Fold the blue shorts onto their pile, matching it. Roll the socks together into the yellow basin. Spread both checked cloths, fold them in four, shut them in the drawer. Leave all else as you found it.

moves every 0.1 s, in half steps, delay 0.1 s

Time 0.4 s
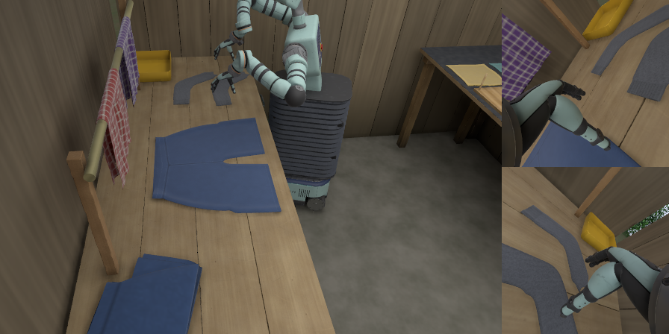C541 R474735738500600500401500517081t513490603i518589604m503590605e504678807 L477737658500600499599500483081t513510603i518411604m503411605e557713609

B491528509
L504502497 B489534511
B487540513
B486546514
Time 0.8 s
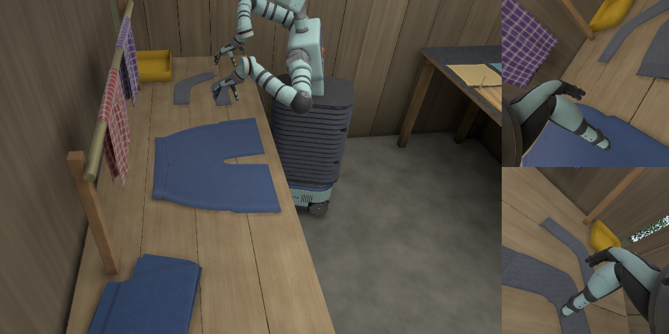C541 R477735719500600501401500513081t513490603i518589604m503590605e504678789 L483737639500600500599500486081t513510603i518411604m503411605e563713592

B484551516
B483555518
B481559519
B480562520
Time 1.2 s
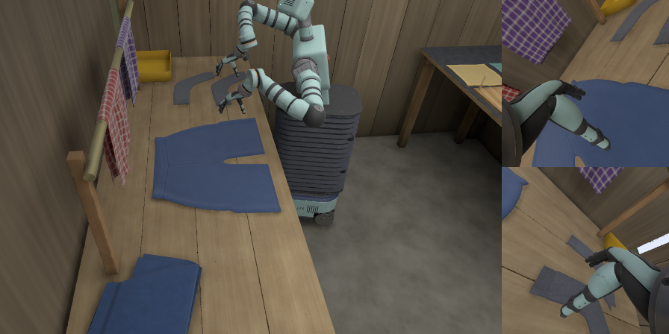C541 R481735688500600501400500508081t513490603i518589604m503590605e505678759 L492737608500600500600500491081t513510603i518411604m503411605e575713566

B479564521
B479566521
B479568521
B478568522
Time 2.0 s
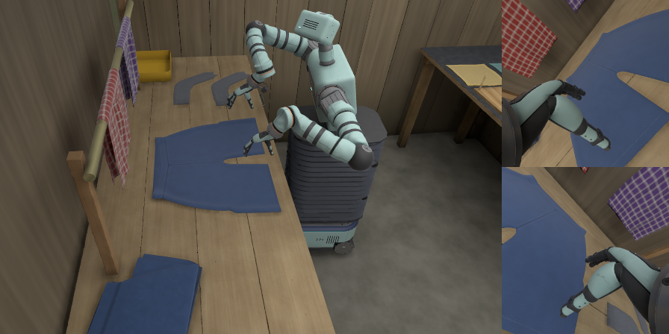C541 R501735613500600501400500495081t513490603i518589604m503590605e514678688 L521737536500600500600500504081t513510603i518411604m503411605e609713505

B481558519
B483555518
B484551516
B486546514
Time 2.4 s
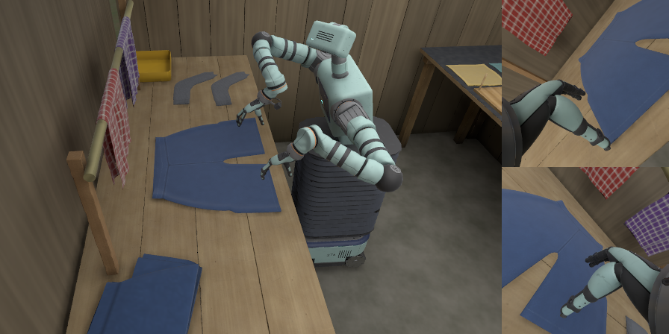C541 R511735583500600501401500490081t513490603i518589604m503590605e521678658 L536737507500600500600500510081t513510603i518411604m503411605e625713481

B487540513
B489534511
B492528509
B494521507
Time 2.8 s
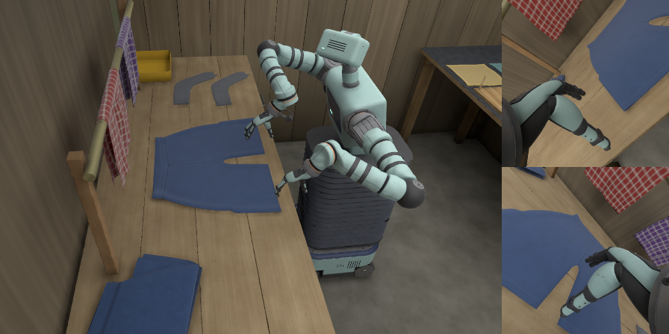C541 R519734564500600501401500486081t513490603i518589604m503590605e526678640 L547737489499600500599501513081t513510603i518411604m503411605e636713466

B496514505
B498507502
R502498505
hold
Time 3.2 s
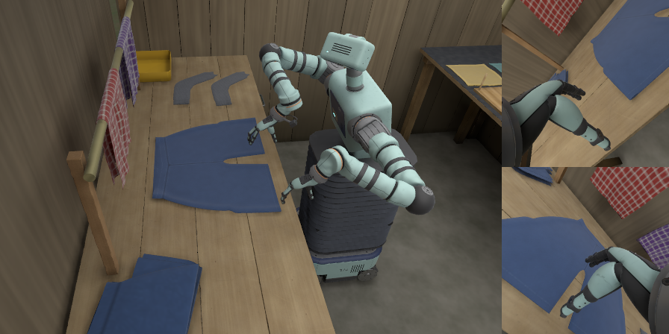C541 R521735560500600501401500485081t513490603i518589604m503590605e527678635 L549737485500600500599500514081t513510603i518411604m503411605e639713463

hold
hold
hold
hold
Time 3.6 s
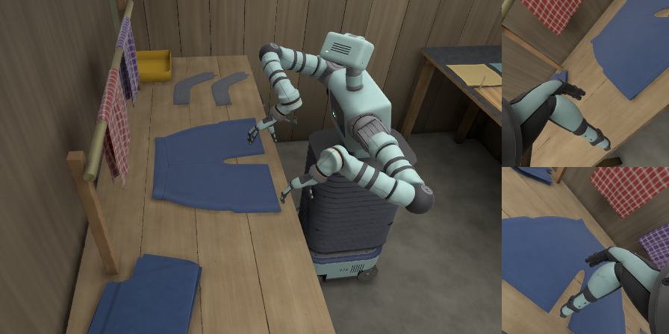C541 R521734560500600501401500485081t513490603i518589604m503590605e527678635 L549737485500600500599500514081t513510603i518411604m503411605e639713463

L501498503
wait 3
Le496514500
Le484544500
Le474562502
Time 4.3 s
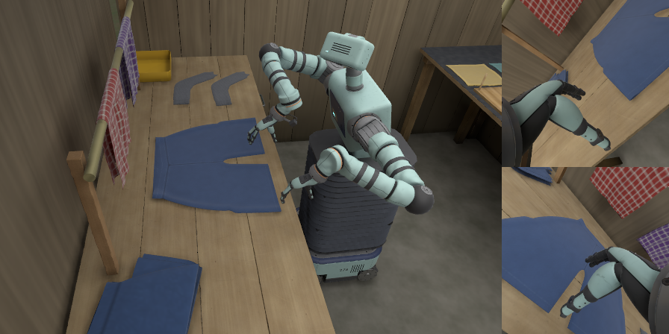C541 R521734560500600501401500485081t513490603i518589604m503590605e527678635 L549737485500600500599501514081t513510603i518411604m503411605e638717463

Le470568504
Le467566507
Le465564510
L499494497e466546508
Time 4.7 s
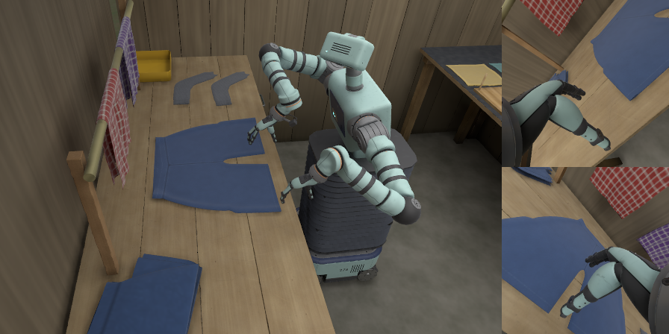C541 R521735560500600501401500485081t513490603i518589604m503590605e527678635 L549737485499600500599501514081t513510603i518411604m503411605e631732465

L491486488500496500500e475508500
L480474478500490500500e476476489
L469462465498484499500e473456483
L461458458498482499500
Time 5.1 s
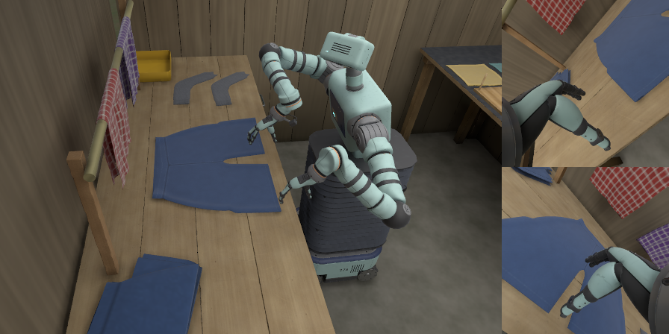C541 R521735560500600501401500485081t513490603i518589604m503590605e527678635 L545733481500600500598500519081t513510603i518411604m503411605e625729463

L460456457499482502500
L459458459499482502500
L455460461499482502500
L452462462499482502500e462450495
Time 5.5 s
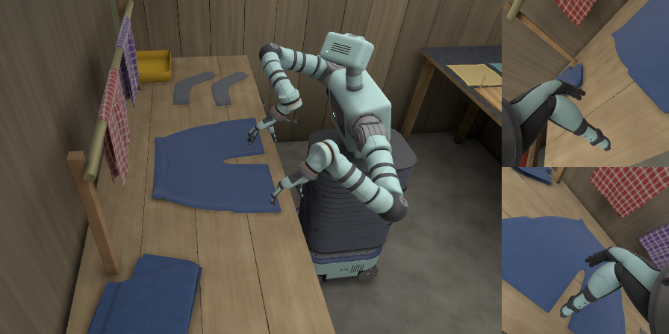C541 R521734560500600501401500485081t513490603i518589604m503590605e527678635 L536724471500600500595500533081t513510603i518411604m503411605e618716460

L452466462499482502500
L450468463499482502500
Re501500498 L449470465499482502500e457454504
L448474467499480502500e449474506
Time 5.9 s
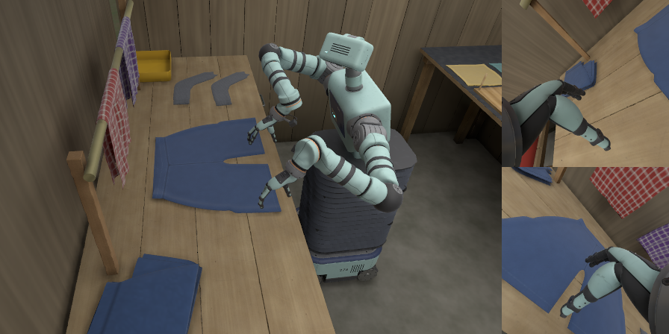C541 R521734560500600501401500485081t513490603i518589604m503590605e527678635 L525717462501600500589499545081t513510603i518411604m503411605e609705460

L447476468499478502500e436490508
L444478469499476502500
L440480469499476502500
L439482471499476502500
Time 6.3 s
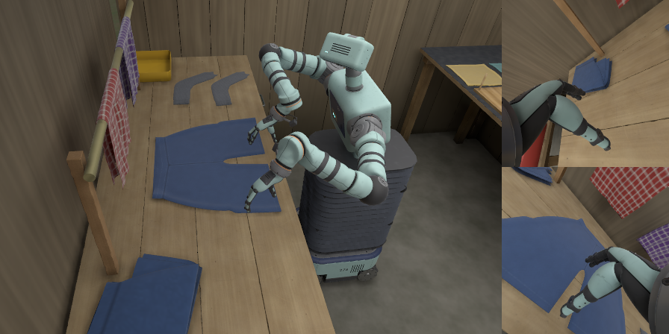C541 R521735560500600501401500485081t513490603i518589604m503590605e527678635 L513712455501600501580499560081t513510603i518411604m503411605e594703463

L437484474499476502500
L434484475497478501500
L431486476497478501500
L438490480497478501500
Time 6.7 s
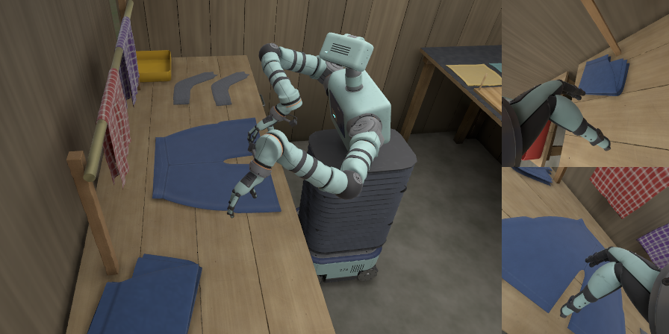C541 R521734560500600501401500485081t513490603i518589604m503590605e527678635 L498708448501600501568499573081t513510603i518411604m503410605e575702471

L452494487497482501500
L470496492496490503500
L485498498496496503500
hold
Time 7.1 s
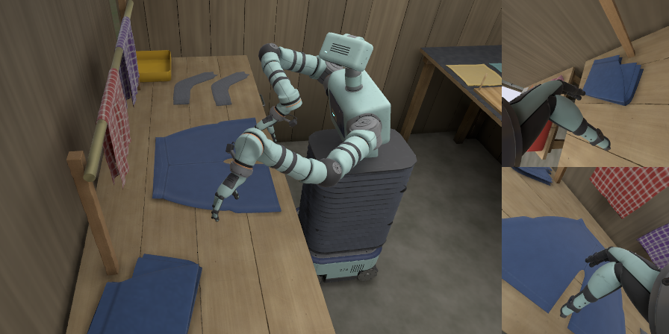C541 R521734560500600501401500485081t513490603i518589604m503590605e527678635 L489707444500600500560499580081t513510603i518411604m503410605e567699477

hold
hold
hold
hold
L504498505
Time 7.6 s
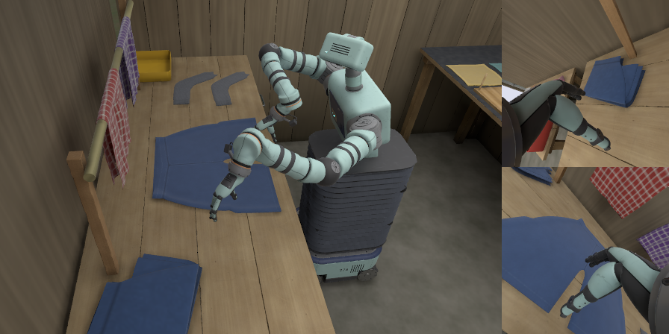C541 R521734560500600501401500485081t513490603i518589604m503590605e527678635 L489707444500600500560500580081t513510603i518411604m503410605e566699477

hold
hold
hold
L503504506500506500500t500495501i500505501m500505500
L505510512500514500500t500490501i500510501m500511500
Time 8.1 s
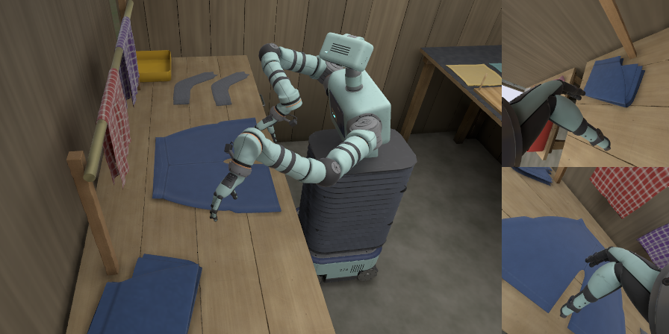C541 R521734560500600501401500485081t513490603i518589604m503590605e527678635 L489707445500600500560500580081t513510603i518411604m503411605e567700476

L505516516500522500500t500492501i500512501m500512500
L505522521500528500500t500495500i500504500m500505500
L506524522502530501500t500495500i500503500m500504500
L506524522502530501500t500497500i500501500m500501500
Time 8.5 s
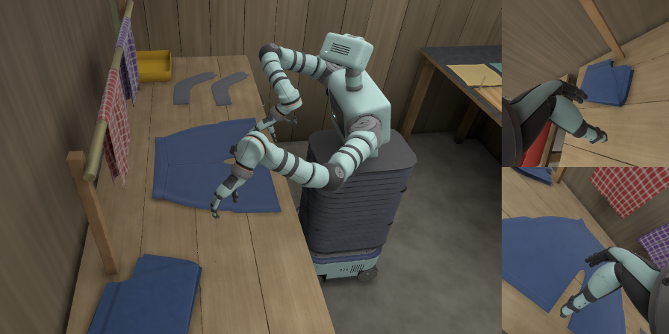C541 R521734560500600501401500485081t513490603i518589604m503590605e527678635 L490712448500600499573500568066t513501605i518422606m504422605e572705473

L505526521500530500500t500485500i500510500m500506499
L505524521500530500500t500498500i500501500m500501500
L505524521500530500500t500487500i500508500m500505500
L506524522502530501500t500505500i500496500m500499501
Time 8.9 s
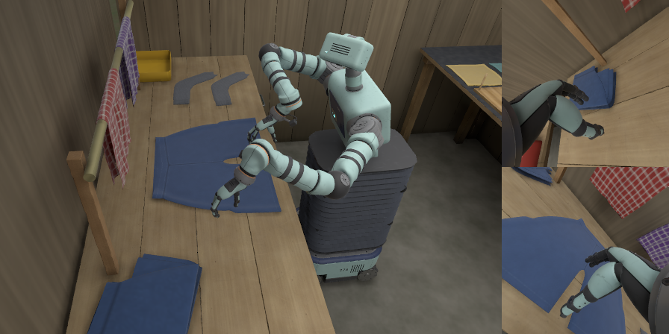C541 R521734560500600501401500485081t513490603i518589604m503590605e527678635 L490717452500600499587500550053t513492605i518427606m504425605e576709470

L506526522502530501500
L505526521500530500500m500498500
L505524521500532500500
L505524521500532500500
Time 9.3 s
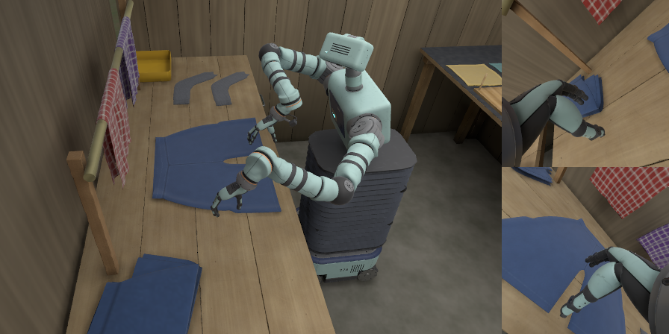C541 R521734560500600501401500485081t513490603i518589604m503590605e527678635 L491723457500600499596500528058t513496605i518425606m504425606e579713469

L504524523502530501500
L505526523502530501500
L506526522500530500500
L505526521500530500500
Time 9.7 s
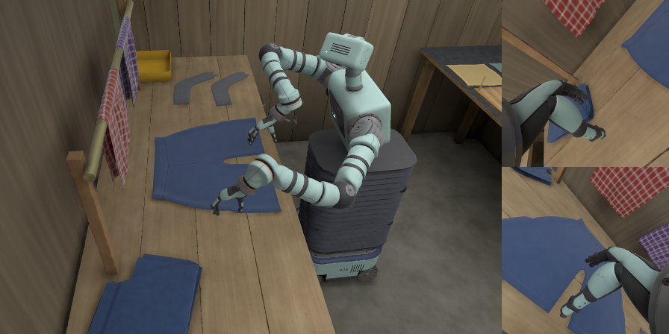C541 R521734560500600501401500485081t513490603i518589604m503590605e527678635 L492729461500600500600500505059t513496605i518424606m504425605e581718469

L505524521500530500500
L505524521500530500500
L505524521500530500500
L505526521500530500500
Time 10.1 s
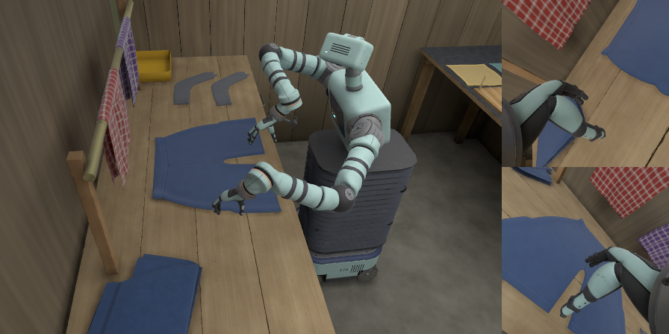C541 R521734560500600501401500485081t513490603i518589604m503590605e527678635 L492735465500600500598500482059t513496605i518424606m504425605e580722470

L505526521500530500500
L505524521500530500500
L504518518500524500500
L504512514500516500500
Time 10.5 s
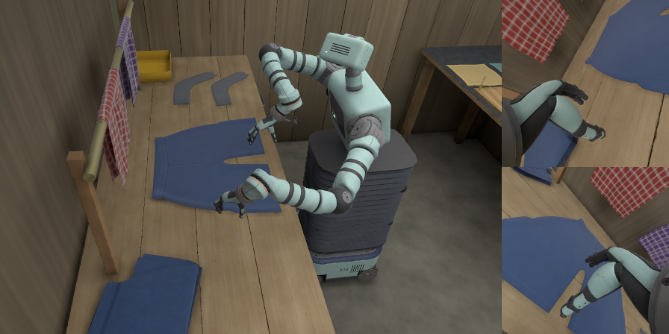C541 R521734560500600501401500485081t513490603i518589604m503590605e527678635 L493741469500600500592500460059t513496605i518424606m504425605e579725471

L502506508500508500500
hold
hold
hold
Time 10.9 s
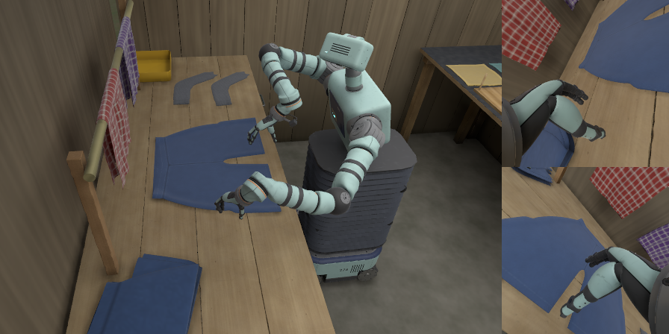C541 R521734560500600501401500485081t513490603i518589604m503590605e527678635 L493742471500600500589500455059t513496605i518424606m504425605e579725471

B500505494
B500514482
L503500499 B500524470
B500533459
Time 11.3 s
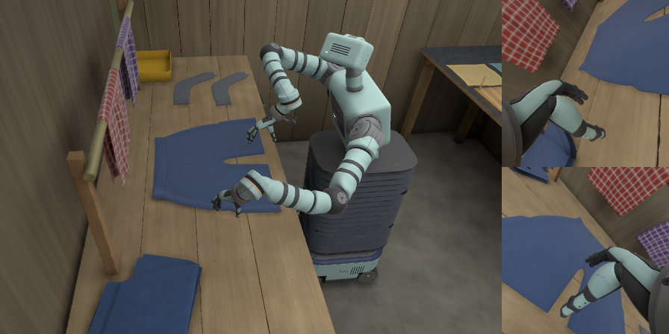C541 R520734561500600500400500490081t513490603i518589604m503590605e530678635 L488742473500600499587500451059t513496605i518424606m504425605e573725468

B500540449
B501547440
B501553432
B501557427
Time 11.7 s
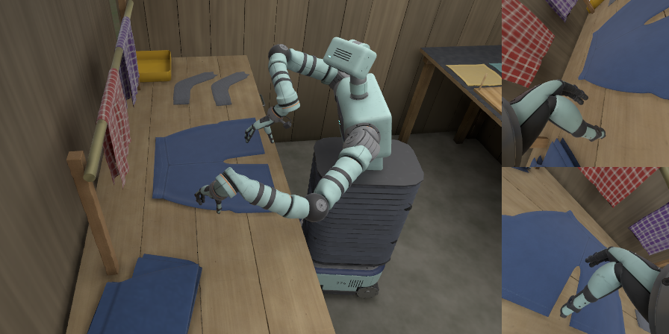C541 R517734561500600501400500508081t513490603i518589604m503590605e540678632 L469742480500600500577500436059t513496605i518424606m504425605e553725461

B502559425
B502559425
B502558426
B502555429
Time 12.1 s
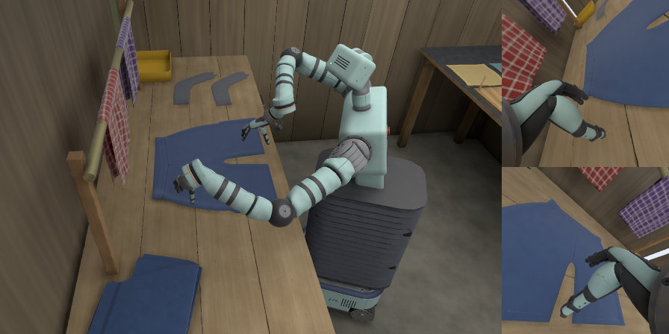C541 R513734561500600501405500531081t513490603i518589604m503590605e552678626 L448742494500600500560500420059t513496605i518424606m504425605e525725456

B502551435
B501545443
B500538451
B500530462
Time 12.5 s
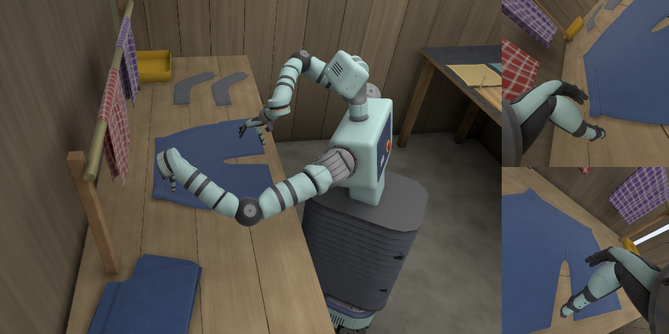C541 R510735563500600501412500547081t513490603i518589604m503590605e560678620 L434742508500600500545500411059t513496605i518424606m504425605e503725458

B500521473
B500511486
hold
hold
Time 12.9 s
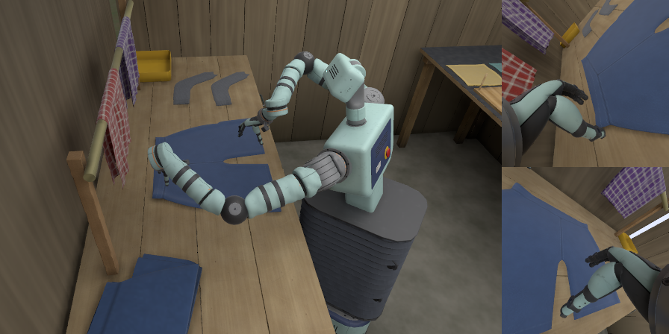C541 R509735564500600501414500552081t513490603i518589604m503590605e562678618 L430742513500600500540500409059t513496605i518424606m504425605e497725459

hold
hold
hold
hold
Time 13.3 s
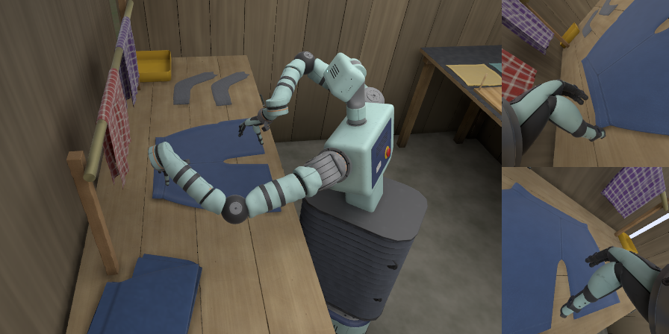C541 R509734564500600501414500552081t513490603i518589604m503590605e562678618 L431742513500600500541500409059t513496605i518424606m504425605e497725459

hold
hold
R504502497498500499500
R507504492496500495500
R510510485490500492500e497502496
